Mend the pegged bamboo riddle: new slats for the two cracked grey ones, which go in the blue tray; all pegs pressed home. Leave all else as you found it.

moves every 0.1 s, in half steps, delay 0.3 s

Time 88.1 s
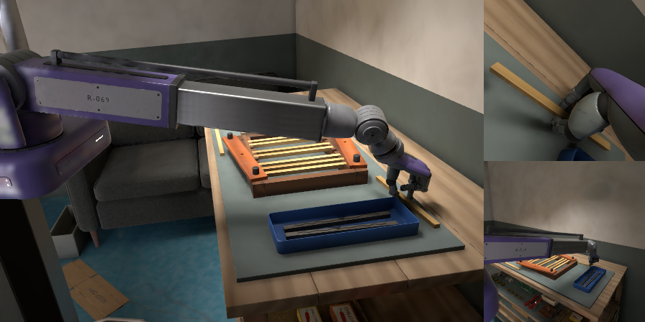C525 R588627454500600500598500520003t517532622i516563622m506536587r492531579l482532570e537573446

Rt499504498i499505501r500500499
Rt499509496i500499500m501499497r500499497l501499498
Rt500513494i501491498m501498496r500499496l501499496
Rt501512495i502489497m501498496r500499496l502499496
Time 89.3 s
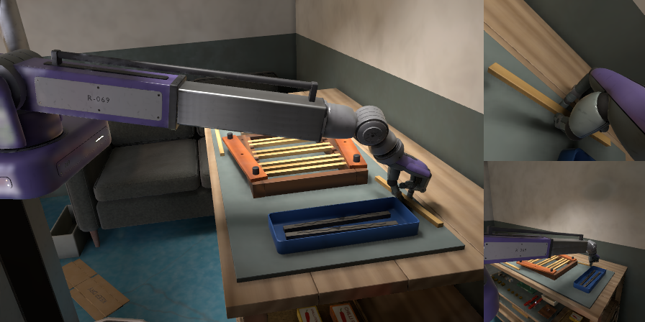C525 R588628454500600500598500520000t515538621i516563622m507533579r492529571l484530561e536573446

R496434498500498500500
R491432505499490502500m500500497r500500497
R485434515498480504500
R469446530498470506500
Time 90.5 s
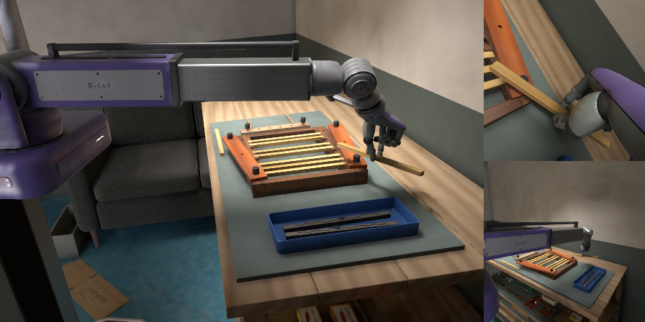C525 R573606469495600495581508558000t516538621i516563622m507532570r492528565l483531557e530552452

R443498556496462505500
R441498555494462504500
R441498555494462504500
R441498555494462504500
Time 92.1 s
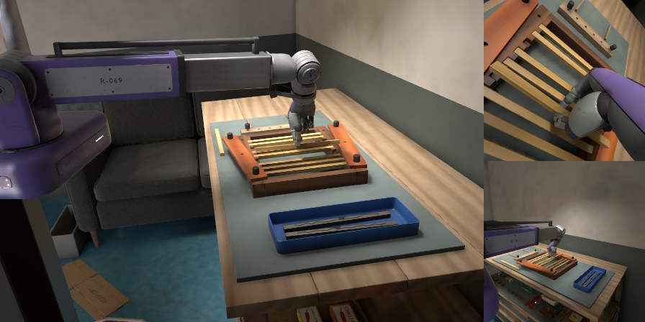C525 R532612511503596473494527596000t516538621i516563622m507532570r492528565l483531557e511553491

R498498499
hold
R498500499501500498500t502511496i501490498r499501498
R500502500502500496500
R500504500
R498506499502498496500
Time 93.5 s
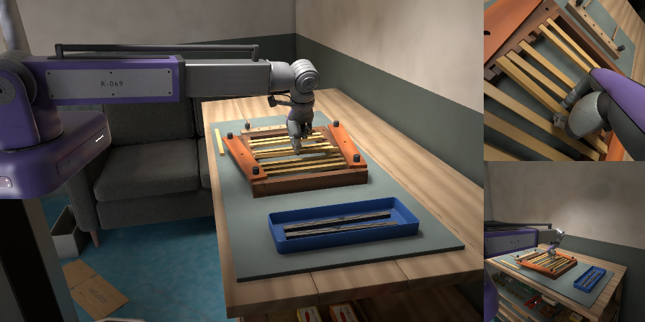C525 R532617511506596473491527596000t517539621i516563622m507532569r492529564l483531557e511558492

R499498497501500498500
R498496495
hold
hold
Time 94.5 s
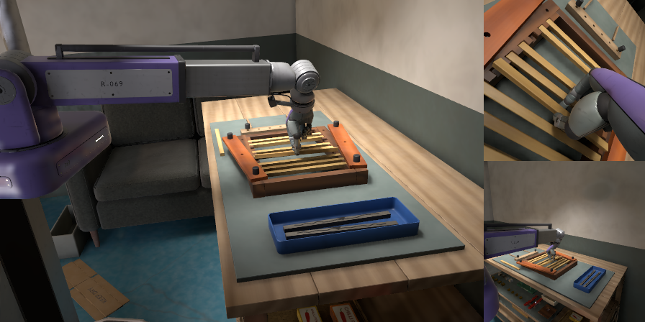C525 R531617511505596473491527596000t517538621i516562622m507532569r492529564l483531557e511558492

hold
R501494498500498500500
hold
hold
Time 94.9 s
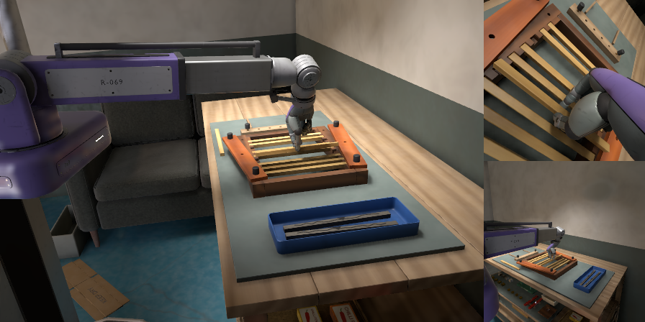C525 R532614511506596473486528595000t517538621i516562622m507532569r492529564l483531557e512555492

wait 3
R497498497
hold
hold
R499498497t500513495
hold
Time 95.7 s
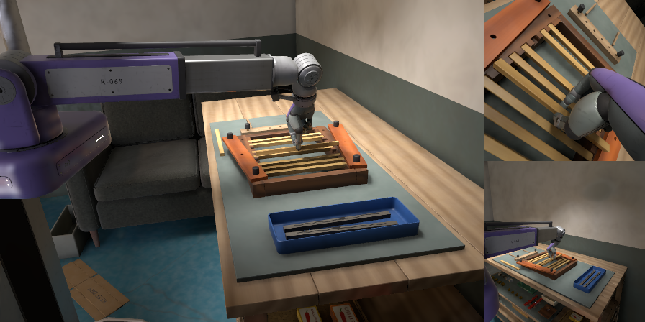C525 R532614511506596473486528595000t517538621i516562622m507532569r492529564l483531557e512555492

hold
R498500499
R497502501
R497506501
R497508501501500498500
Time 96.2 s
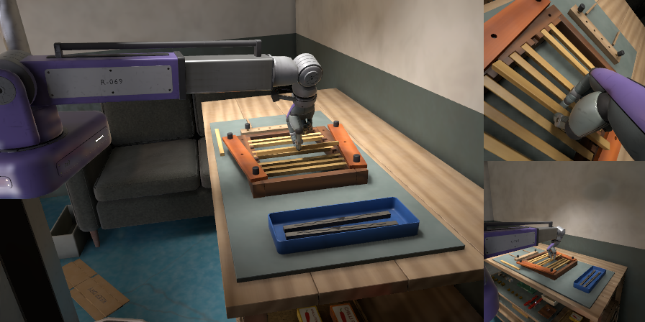C525 R532614510506596473486528595000t516539621i516563622m507532569r492529564l483531557e512555492

R498508499
R496508498
R496508498
R494504498
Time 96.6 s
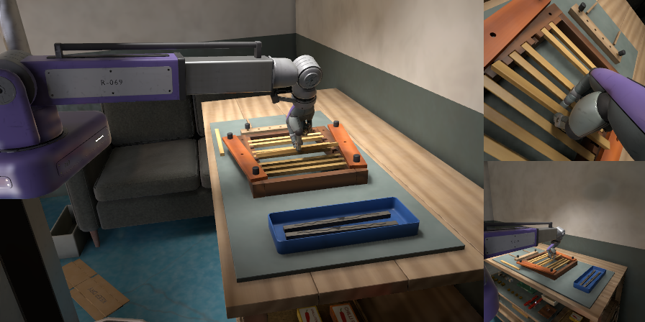C525 R532615511506596473486528595000t516539621i516563622m507532569r492529564l483531557e512556492

R494502499
R496502500498500504500
R497504501500500504500
R500502504503500503500
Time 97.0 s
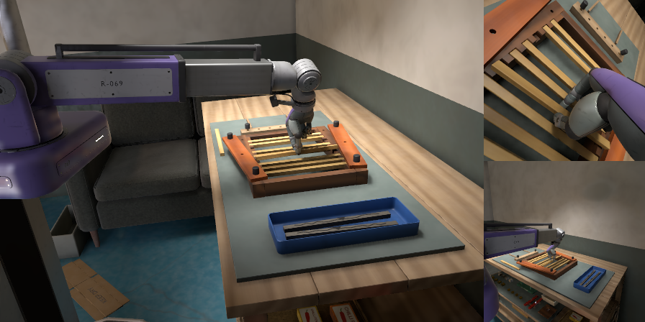C525 R532617511507596473486528595000t516539621i516563622m507532569r492529564l483531557e512558492

R500502504512500503500
R501502498523500503500
R499504491529500504500
R499508491529500504500
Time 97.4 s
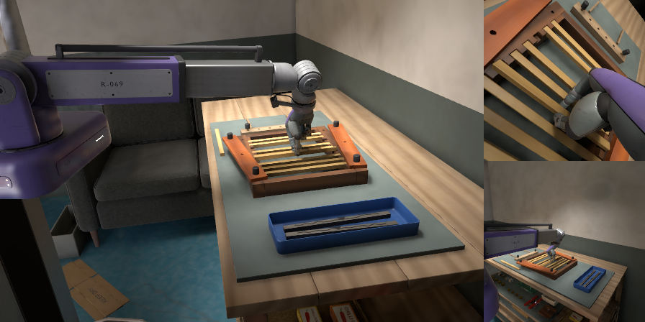C525 R531618511505596473485527595000t516539621i516563622m507532569r492529564l483531557e512559492

R499508491525500502500
R499508491521500502500
R499506493514500502500
hold
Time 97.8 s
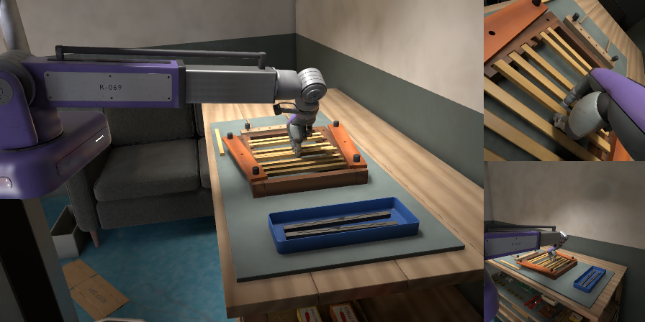C525 R532619511502599490485510598000t516538621i516562622m507532569r492529564l483531557e514563485

hold
hold
R498498499t500506498i501494499r500500499
R497498501t501500500i500499500r500500499l500500499
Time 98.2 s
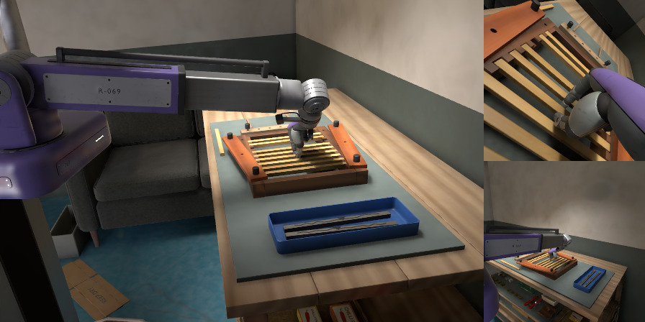C525 R532621511501600500485500599000t516539621i516563622m507532569r492529564l483531557e515566479

R498498504t500499500i500501500r499500500l500500499
R498498504t500499500r499500500l500500501
Ri500501500r500501500l500500501
R497498501t500500499r501500500
hold
Rt500501499i500499500
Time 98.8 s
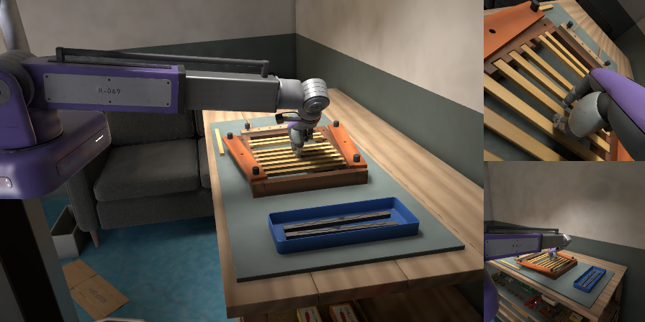C525 R532621511501600500485500599000t517536622i516564622m507532569r492529564l483530556e515566480

hold
Rt500502500
Rt500503500
R498486499i500499500
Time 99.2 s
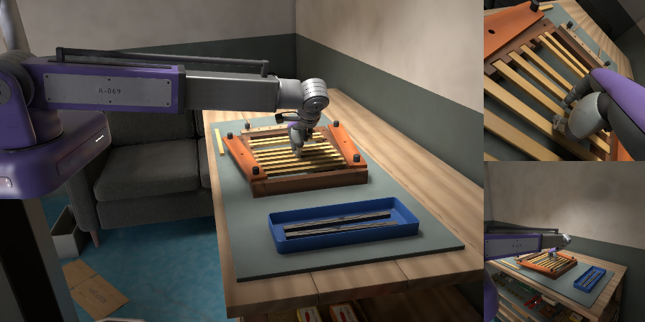C525 R532621512501600500485500599000t516535621i516563622m507532569r493529565l483530557e514566480

R498466499t500504499i500498500
R491448505500508500500
R479434517500520500500t500502499m500500502r499500501l500500502
R465438531500532500500t499494500i500502500m500501507r499501507l500500506
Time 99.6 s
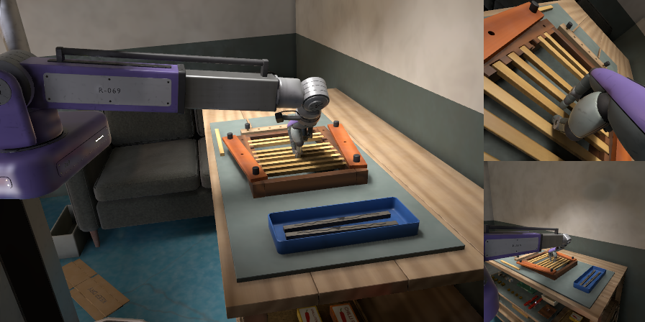C525 R532619512501600500485500599000t516535622i516563622m507532569r493529565l483530557e514565480

R451452544500538500500t499492501m500500509r499501506l500499507
R442470553500540500500i499503501m500502511l500501507
R438482558501540498500m499503509r500501503l500501504
R436490557501542498500i500502500m499503508r500501503l500501503
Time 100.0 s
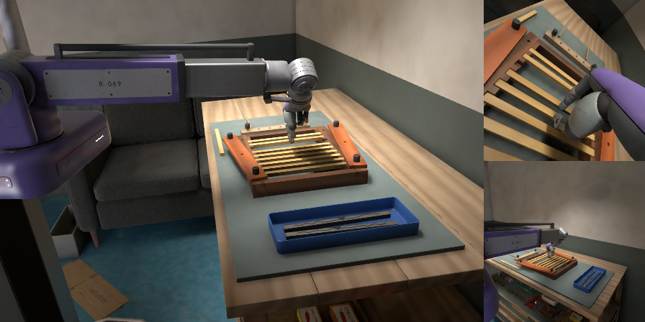C525 R527608516501600500500500600000t516535621i516562622m507532573r492529568l482530560e508556483

R436496557503542499500i500501500m500503505r500501503l500501502
R437498560502540501500i500501500r499501503l500501502
R438498558500540500500r499501503l500501502
R438498558501540498500m500500501l500501502
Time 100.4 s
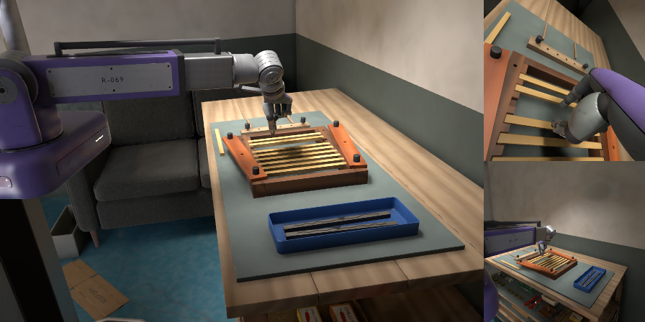C525 R515605528501600499529501596004t515530622i516565623m506535585r492530573l482531565e489552492

R435498559503540499500r500500502l500501502
R435498559502540501500l500501502
R438498558500540500500
R438498558500540500500l500500503
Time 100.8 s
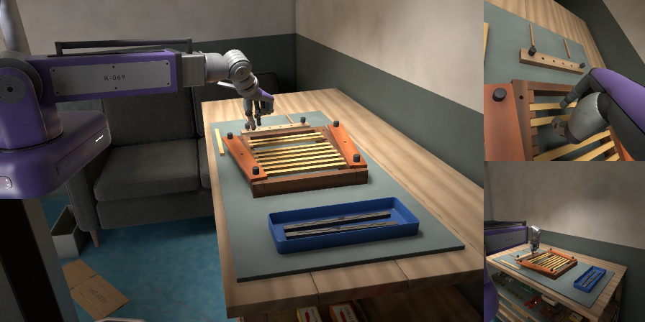C525 R503605541501600499554500584006t515530622i515565623m507536587r491532577l482532567e470552502

R437498560502542501500
R438502558502542501500l500500501
R440506559501540498500l501500501
R441516557500540500500
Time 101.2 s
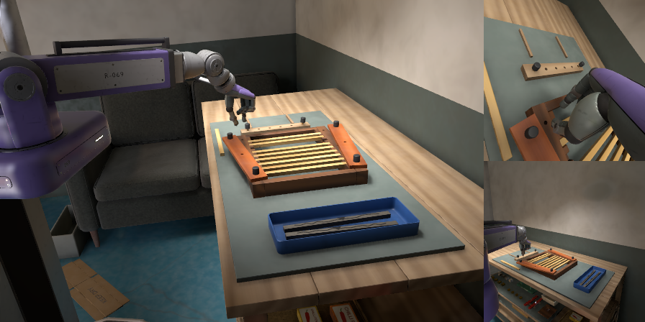C525 R490605553500600499576500566006t515530622i515565623m507536587r491531578l482532570e453552515

R444526554502540501500
R452542545502540501500
R463558534500540500500
R478558521500534500500
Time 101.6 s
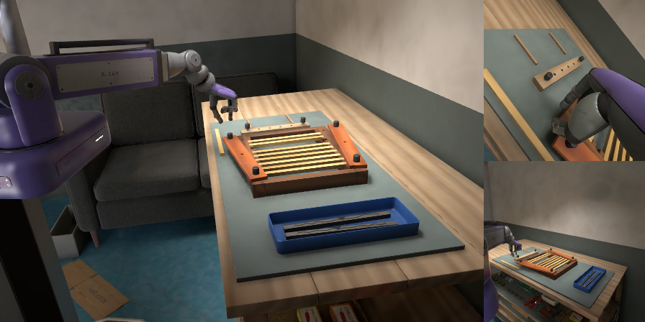C525 R478607565500600499591500542006t515530622i515565623m507536587r491531578l482532570e439553529

R490548509502526501500
R496532500502516501500
R499514497500508500500
hold
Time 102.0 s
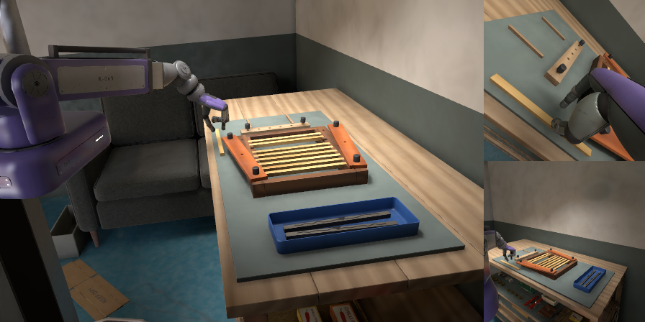C525 R472618571501600499598499518006t515530622i515565623m507536587r491531578l482532570e431562541

hold
R500508500
R502520501501500503500
R500524500
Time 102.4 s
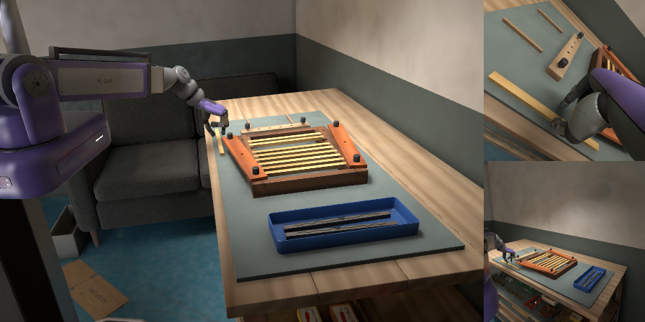C525 R471621571501600500599499512006t515530622i515565623m507536587r491531578l482532570e431565543

R501520498
R501518498
R501516498
R499510497
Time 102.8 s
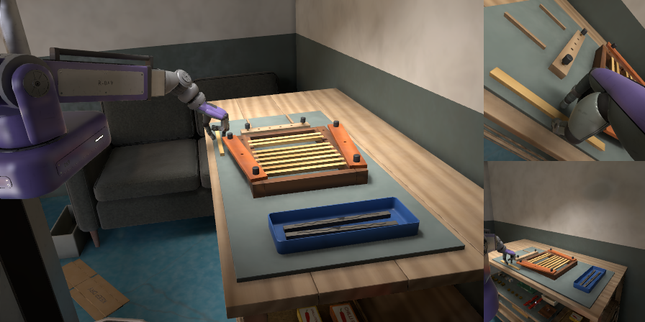C525 R471625571499600500599501512006t515530622i515565623m507536587r491531578l482532570e431568543

hold
hold
Rt499499500
hold
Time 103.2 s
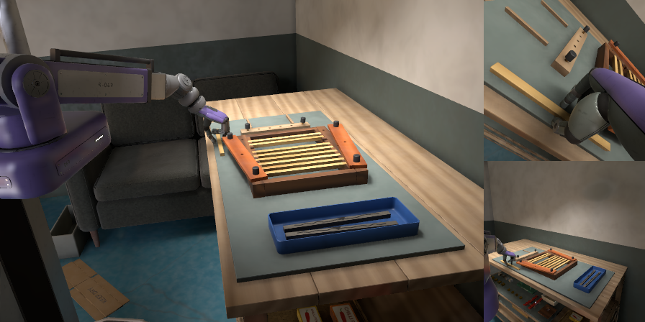C525 R471627571499600500599501512005t516531622i515565623m507536587r491531578l482532570e431570543

Rt500503500
Rt500504500i500499500
R501500498
Rt500505500
Ri500498500
Rt500506500i501496500
hold
Rt500507499i501495499
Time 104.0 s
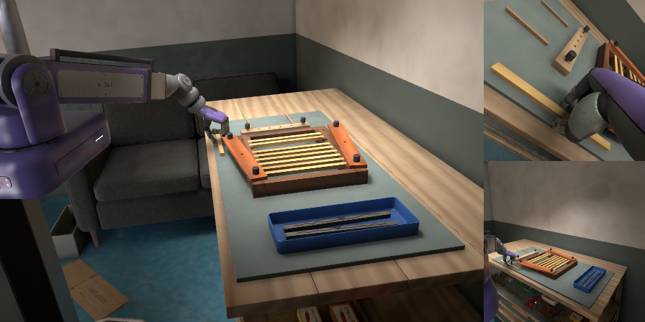C525 R471627571499600500599501512004t515532622i516564623m507536587r491531578l482532570e431570543

Rt499508499i500495499
Rt500508499
Rt500507498i500499500
Rt501512495i501494498m500499497r500499497l501500498
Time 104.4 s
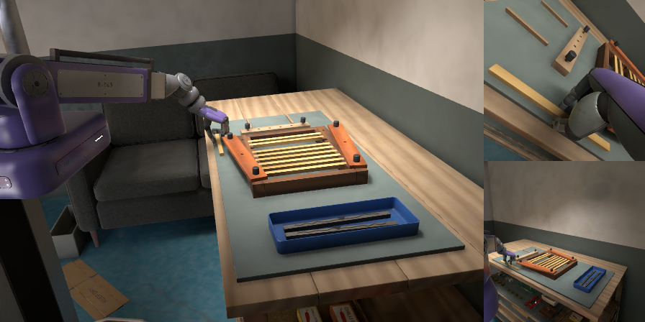C525 R471627571499600500599501512000t515533623i516560622m507536587r491531578l482532570e431570543

Rt502517493i502489497m500498496r500499496l501499496
Ri502488497m500498496l502499496
Rm500498496r500499496l502499496
Rt501515494i502488496m500498496r500499496l502500496
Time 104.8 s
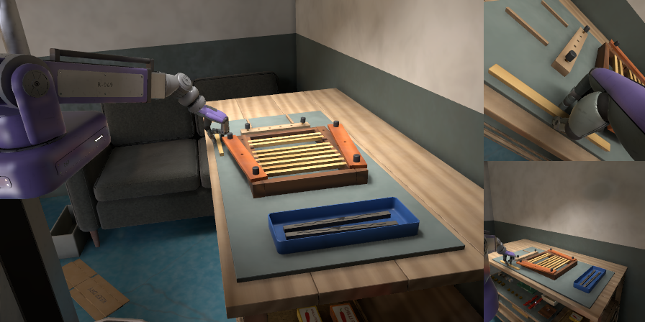C525 R471627571499600500599501512000t515534623i516559622m507536586r491531577l482532569e431570543

Rm500498496r500499496l501499496
Rm500499496r500499496l501499496
Rm500499496r500499496l500499496
R501498498m500499496r500499496
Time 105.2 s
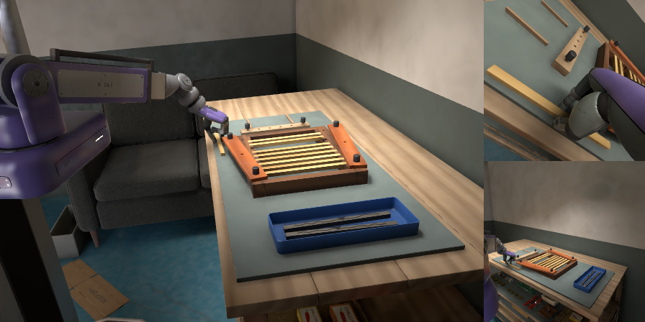C525 R471627571499600500599501512000t515535622i517559622m507533581r492530573l484531564e431570543

R493478497m500499496r500499496
R485450496m500499496r500499496l501501498
R474426495
R475416493500498500500t503514495m500500497r500500496
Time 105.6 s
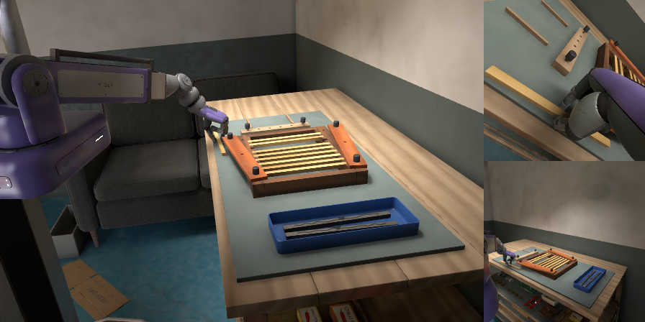C525 R471627571499600500599501512000t515535622i517559622m507532576r492529569l483530559e431570543

R497424486499488502500
R525440478498476504500
R547462472499466506500m500501498
R557478468499462506500
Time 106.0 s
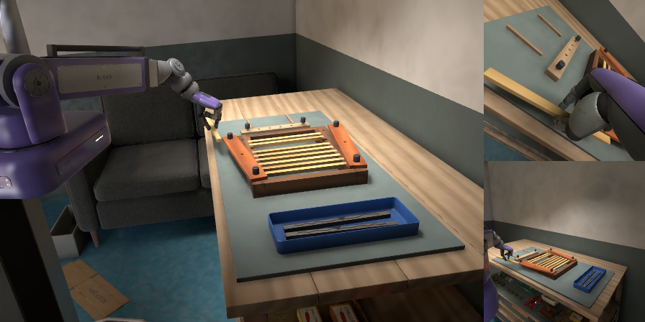C525 R467613570499600500599501514000t515535622i517559622m507531572r492528566l484531557e427560542

R562488463499460506500
R562492463498460506500
R562494463498460506500
R561496465496462505500
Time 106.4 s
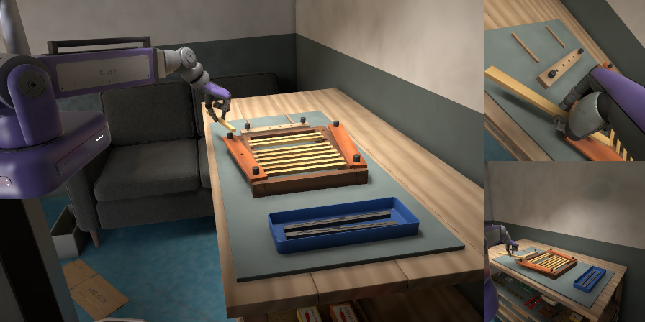C525 R476606565495600498593505536000t515535622i517559622m507532570r492528566l484531557e436552534

R559498464496462505500
R559498464496460505500
R559498464496460505500
R562498463494460504500
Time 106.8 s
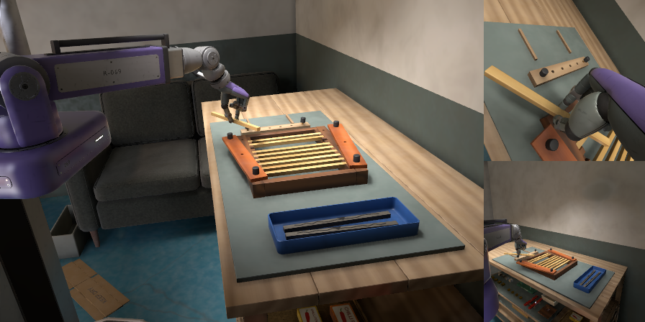C525 R488605558492600494580510560000t515535622i517559622m507532570r492528566l484531557e451551525

R559500464494462504500
R559498464494462504500
R559498464494460504500
R559498464495460502500
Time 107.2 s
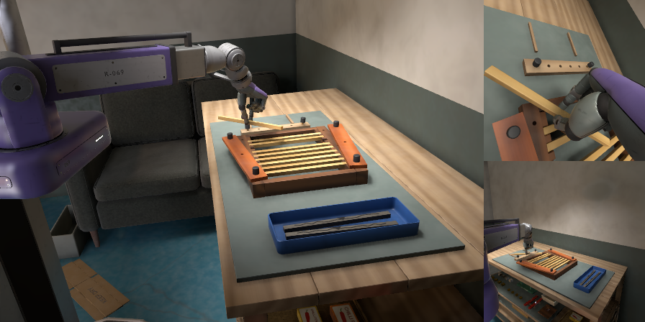C525 R500605551491599488560514579000t515535622i517559622m507532570r492528566l484531557e468550519

R559500464493460501500
R559502464493462501500
R558506466493462501500
R555510467493462501500
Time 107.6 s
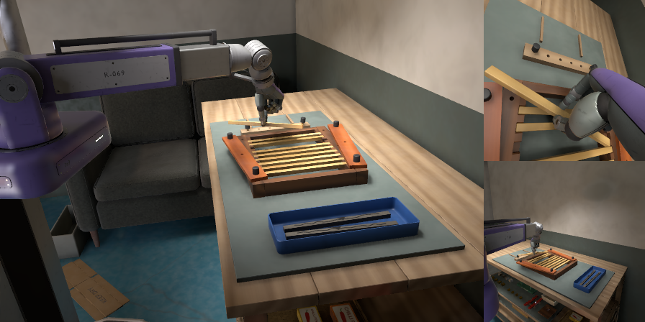C525 R513605544493598482536519592000t515535622i517559622m507532570r492528566l484531557e485549515

R550520469493462501500
R542528473493464501500
R525532482494470499500
R510526491496480498500
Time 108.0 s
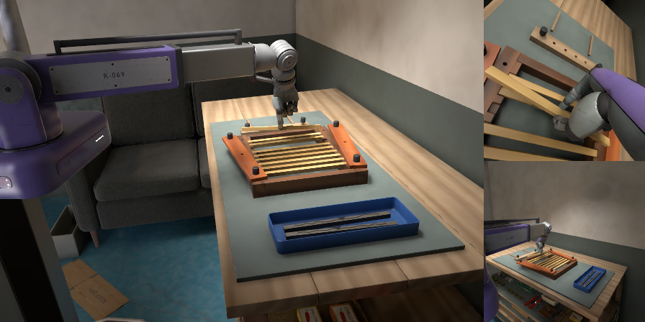C525 R524607537498597476510524597000t515535622i517559622m507532570r492528566l484531557e501550512

R499514497498490499500
hold
Rt503514495i501487496r500501497
hold
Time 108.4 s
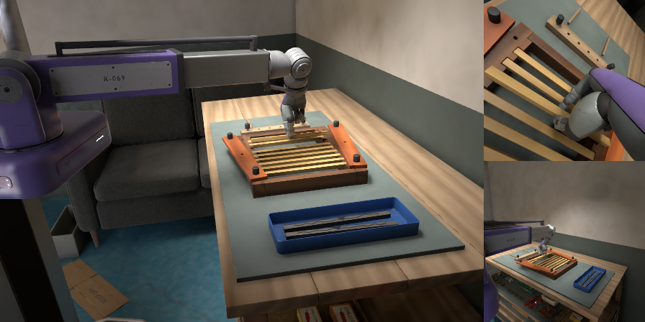C525 R529613534502596473492527596000t515535622i517559622m507532570r492528566l484531557e510555512

hold
R499500497501502498500
R497502497501506494500
R497504497501508494500
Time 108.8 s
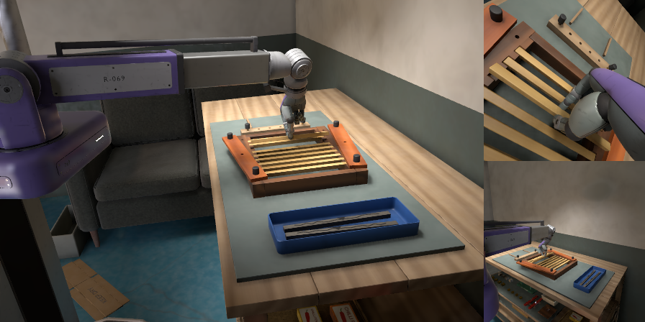C525 R529614534503596473491527596000t516535622i516559622m507532570r492529565l484531557e511555512

R496506498501504494500
R498508499
R498510499
R496508498
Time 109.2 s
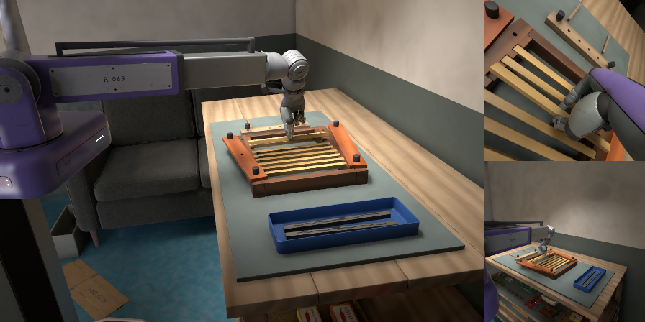C525 R529615534505596473496527596000t516535622i516559622m507532570r492529565l484531557e509556511

R493504497
R493502497
R496504498498500504500
R499504502500500504500
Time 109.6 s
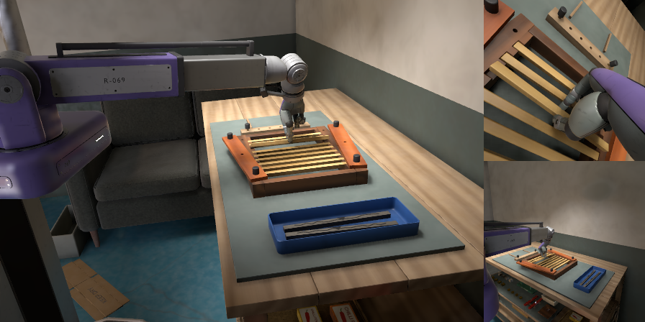C525 R529617534506596473496527596000t516535622i516559622m507532570r492529565l484531557e508558511

R499504506503500503500
R499498497500500500500
hold
hold
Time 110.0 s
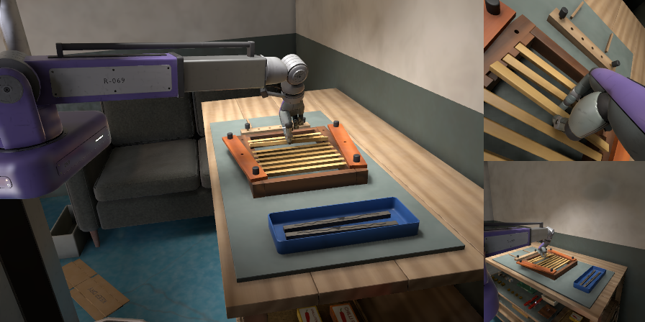C525 R528618534504596473495527596000t516535622i516559621m507532570r492529565l484531557e508559512

hold
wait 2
R498488499501498498500
R500480500501496498500
R501478498500494500500
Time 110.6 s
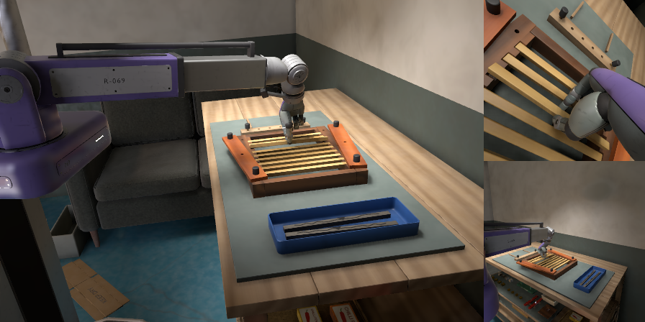C525 R528618534504596472495528596000t516535622i516559621m507532570r492529565l484531557e508559511

R501482498500494500500
R501488498t501514495
hold
hold
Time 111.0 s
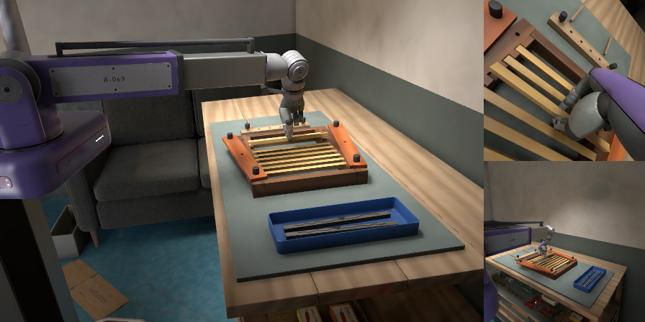C525 R529615534505596473492528596000t516535622i516559622m507532570r492529565l484531557e508556512

hold
R496500498500498500500
R497502497
R499506497500498500500
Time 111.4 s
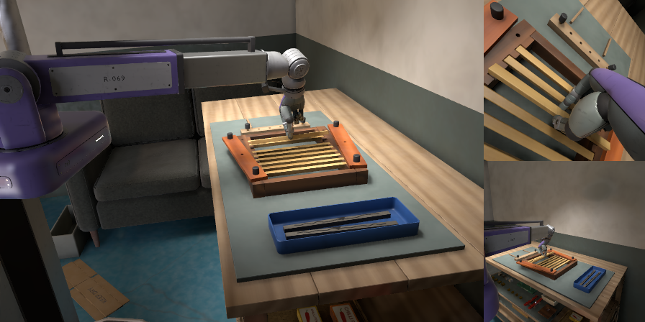C525 R529614534506596473492528596000t515535622i516559622m507532570r492529565l484531557e509555512

R499508497501498498500
R498508499
R496508498
R496508498
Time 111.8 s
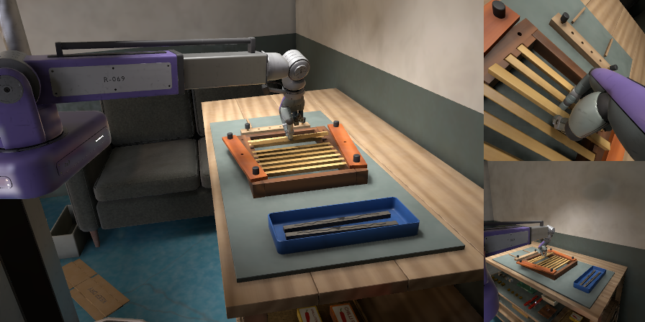C525 R529615534506596473490528596000t515535622i516559622m507532570r492529565l484531557e509556511

R494506498
R494502499499500502500
R496502500500500504500
R497502501500500504500
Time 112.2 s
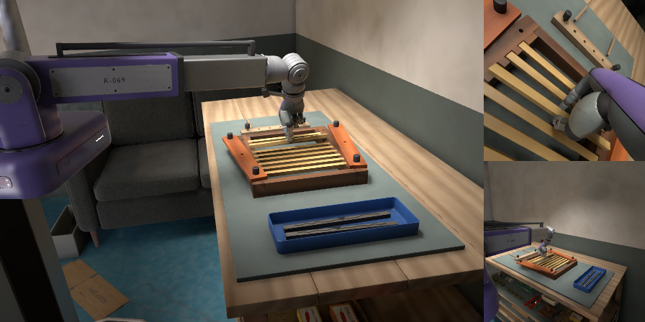C525 R529617534507596473490527596000t515535622i516559622m507532570r492529565l484531557e509558511

R498502506503500503500
R500500504510500502500
R501502498523500503500
R501504492529500504500
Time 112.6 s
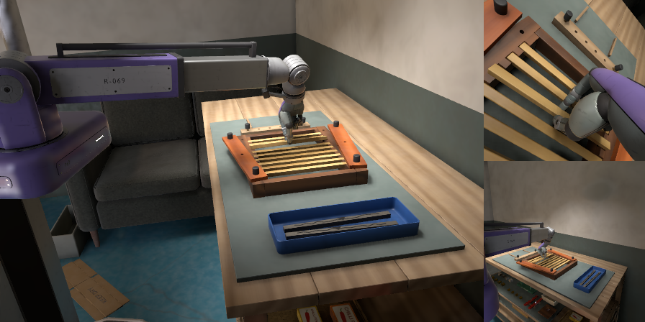C525 R528618534504596473489527596000t515535622i516559622m507532570r492529565l484531557e509559512

R499506491529500504500
R499508491525500502500
R499506493521500502500
R501504494513500501500
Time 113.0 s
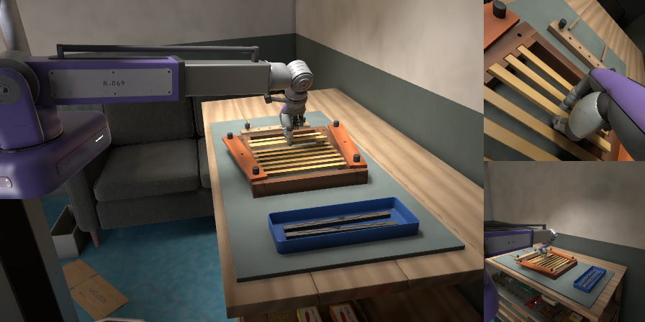C525 R528619535502599488489513599000t515535622i516559621m507532570r492529565l484531557e510561506

R500502496506500501500
hold
hold
Rt501510497i502490497l500500501
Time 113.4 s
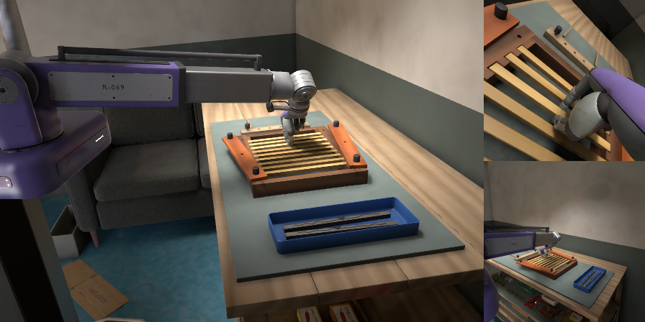C525 R529620534501600500489500599000t515535622i516559621m507532570r492529565l484531557e511566500

R498498499t500503499i500497499r500500499l500500501
Rt500499500i500501500r500500501l501500500
Rr500500501l501500500
Rt500499500r500500499
R498498499t500499500i500501500r500500499
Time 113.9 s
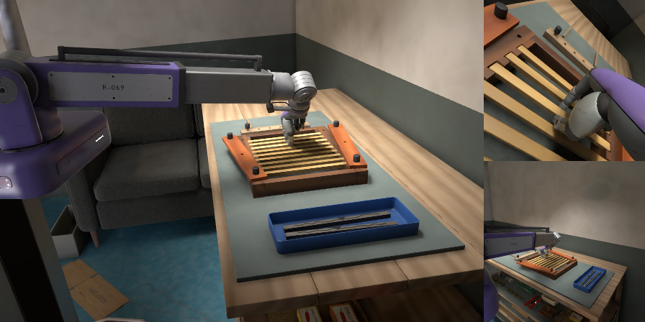C525 R529620534501600500489500599000t515534622i516560622m507532570r492529565l483531557e511566499

Ri500501500
Rt500499500i499500500
R498498499t500499500i500499500
hold
Ri500498500
Rt500499500
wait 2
Rt501500500i501497499
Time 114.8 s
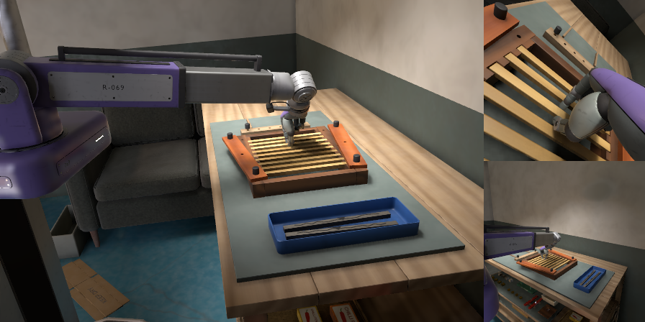C525 R529620534501600500489500599000t515533622i516560622m507532570r493529565l484531556e511566499

Rt501497500i500500499
hold
Rt501496500
hold
